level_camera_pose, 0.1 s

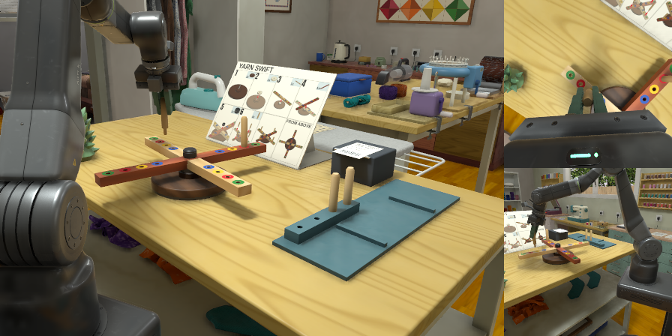R -232 244 1151, 4 94 33, 99 0 -12, 16. Base. Camera 1399, 1 33 94, 100 -2 0
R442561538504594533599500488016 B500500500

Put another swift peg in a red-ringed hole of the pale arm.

R437564542504594533599500490008
